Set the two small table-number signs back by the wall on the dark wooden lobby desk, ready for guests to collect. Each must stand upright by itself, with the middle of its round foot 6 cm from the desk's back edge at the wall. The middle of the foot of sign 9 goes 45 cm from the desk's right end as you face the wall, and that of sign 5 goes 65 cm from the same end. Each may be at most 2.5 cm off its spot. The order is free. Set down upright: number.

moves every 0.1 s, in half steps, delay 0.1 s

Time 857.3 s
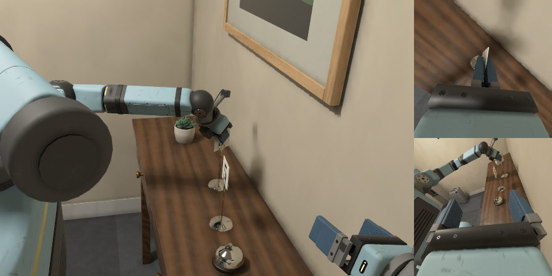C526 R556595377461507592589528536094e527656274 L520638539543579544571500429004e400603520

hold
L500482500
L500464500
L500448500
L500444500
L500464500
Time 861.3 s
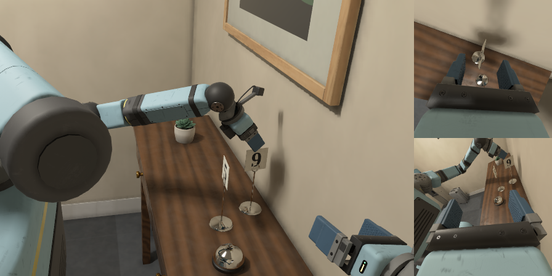C526 R556595377461507592589528536094e527656274 L536619503554578531549500413064e421617517

L487478479502466500500
L487482479502464500500
L487486479502464500500
L487486479502464500500
L487488479502466500500
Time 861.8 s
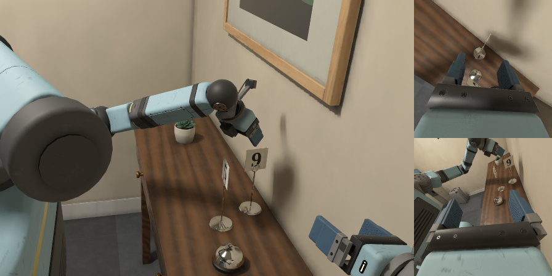C526 R556595377461507592589529536094e527656274 L532614497541577549576501435064e431620515

L487490479502466500500
L487492479502464500500e537500494
L487494477502466500500e530476502
L489494479502470500500e520440516
L490496481500472500500e509408525
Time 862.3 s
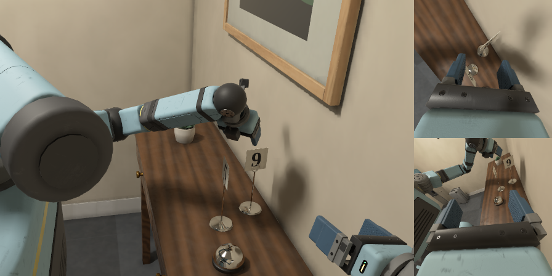C526 R556595377461507592589529536094e527657274 L529612491524576560592501461064e440615515

L488498483500472500500e507392523
L488500481500472500500e510392517
L488502481500472500500e515398508
L485506480500470500500e520406502
Re500498498 L483508478500468500500e524410495
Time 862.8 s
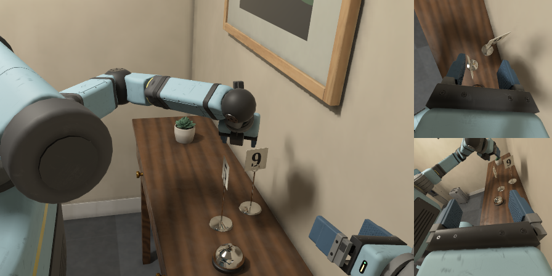C526 R556595377461507592589529536094e527657274 L526613486509575565599501486064e444586518

L481512476500466500500e527418489
L481520474502466500500e529432487
L482532480502472500500e525468489
L484538488500478500500e517494494
L491528495498488500500e510502497
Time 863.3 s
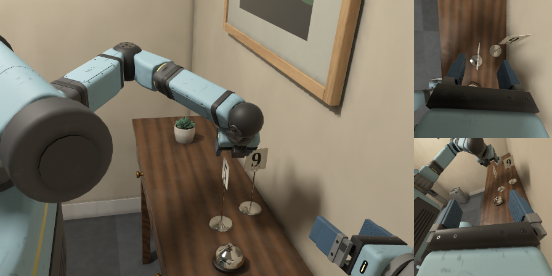C526 R556595376461507592589528536094e527656274 L521620481490574566599500514064e450573515

L498510498500496500500e506502497
Le500498500
hold
hold
L497524510e496494500
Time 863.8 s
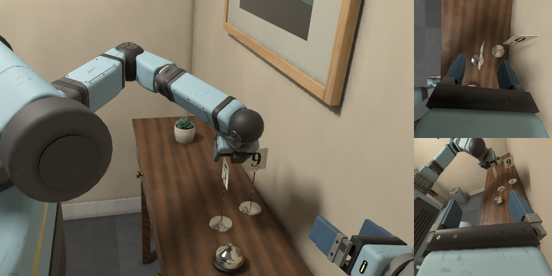C526 R556595377461507592589529536094e527656274 L520621481489574566599500516064e450573515

L494550521e492482501
L493556525e492484501
L495554523500502500484e492500503
L496544519
L497532512498500500460
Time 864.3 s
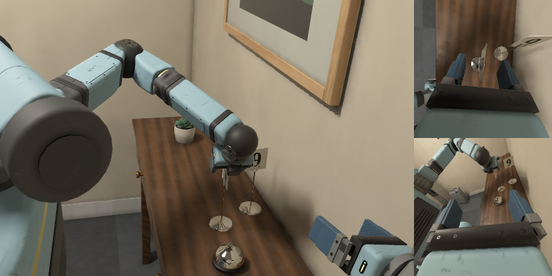C526 R556595377461507592589529536094e527656274 L519636487489574566599500515038e449572516

L499516506498500500460
L498506502500500500473
hold
hold
hold
L500484500
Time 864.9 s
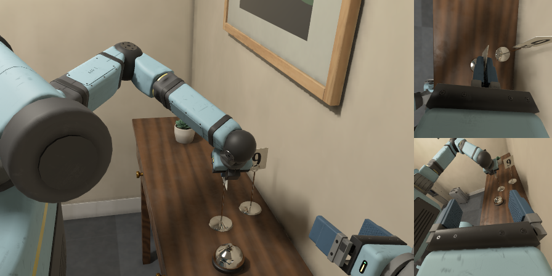C526 R556595377461507592589528536094e527656274 L519637488490575566599500515004e448573516

L500464500
L500448500
L500446498
L500466500
L502488500
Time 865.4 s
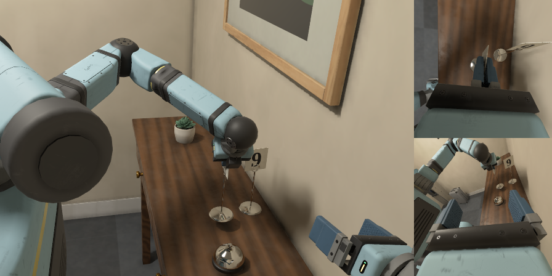C526 R556595376461507592589528536094e527656274 L519626487490575566599500515004e446569516

hold
L500500500
L499498506
L496486531500506500500
L493474559500514500500e441492515
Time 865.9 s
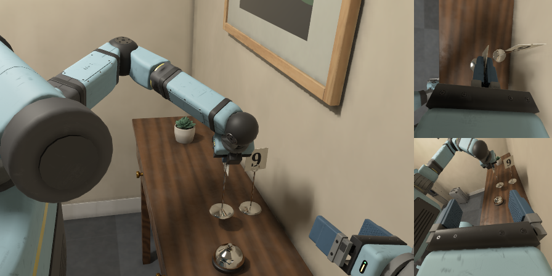C526 R557595376461507592589529536094e527656274 L519624490491574566599501514004e443569517

L492472582500522500500
L495474593500528500500
L499480595500530500500
L505484596500534498500
L513490593500534498500
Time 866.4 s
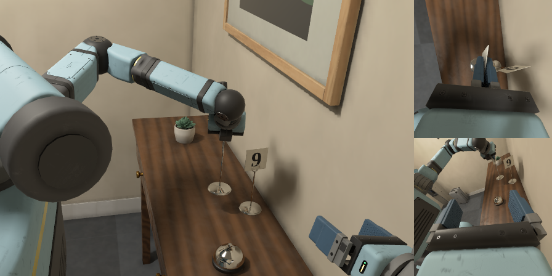C526 R556595377461507592589529536094e527656274 L518619513506575566600501491004e422573521

L519496590502534500500
L527506589502536500500e466508500
L533514589500536500500
L533520589500532498500
L531532587500528498500
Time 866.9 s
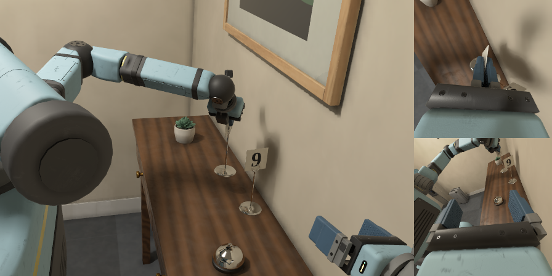C526 R556595377461507592589529536094e527657274 L525620538527575561591500459004e414576522

L527542577500524500500
L522548564502518500500
L513550543502510500500
L507548523
L503538510
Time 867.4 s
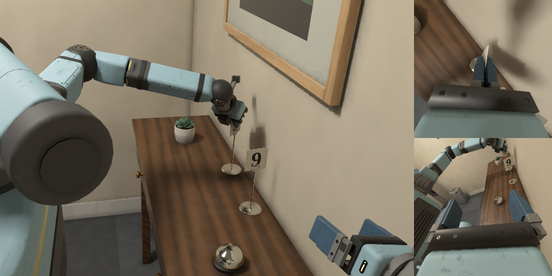C526 R556595377461507592589529536094e527657274 L531632555537574556583500445004e416578522

L502526502
L502512498
L500504498
hold
L500504500498500500500
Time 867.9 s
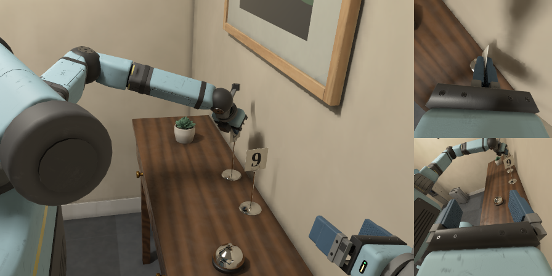C526 R556595376461507592589528536094e527657274 L531637556537574556583500445004e417579522

hold
L500500500500500500500
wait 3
L500500500500500500518
hold
hold
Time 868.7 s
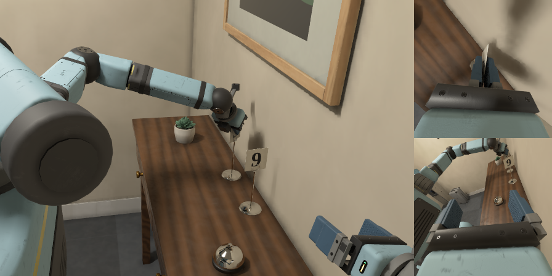C526 R556595377461507592589529536094e527657274 L531637556537574556583500445022e417579522

hold
L500500500500500500540
L495482489500500500540
L485458476500500500522
L475440461
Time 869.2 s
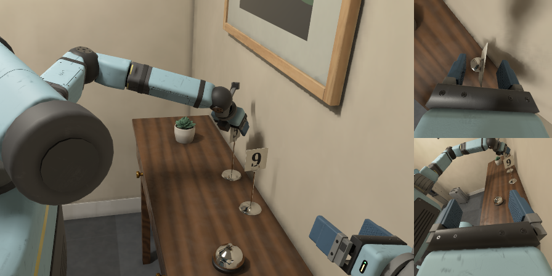C526 R556595377461507592589529536094e527657274 L529631552537574556583500445064e414579522

L466434448
L463436444
L463442444
L470454451
L477466462
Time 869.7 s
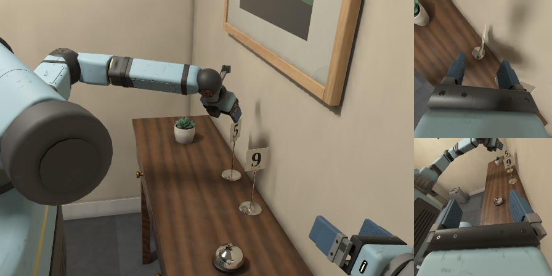C526 R556595376461507592589528536094e527657274 L520616539537574556583500445064e403581522

L485482478
hold
hold
hold
hold
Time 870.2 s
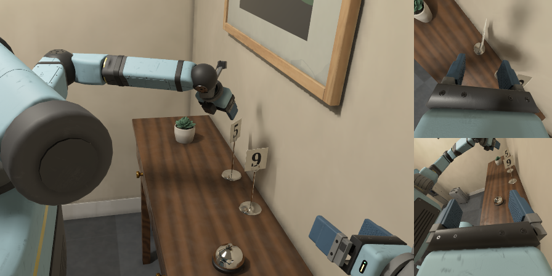C526 R556595377461507592589529536094e527657274 L518614536537574556583500445064e401581521

hold
hold
hold
hold
hold
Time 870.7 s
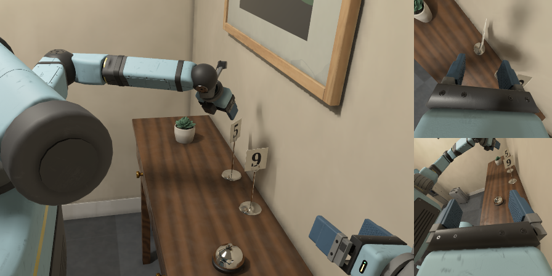C526 R556595377461507592589529536094e527657274 L518614536537574556583500445064e402581521

hold
hold
hold
hold
hold
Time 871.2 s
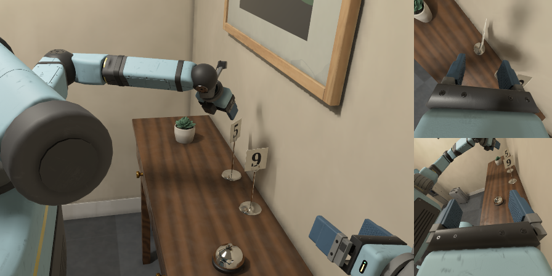C526 R556595377461507592589529536094e527657274 L518614536537574556583500445064e402581521

done
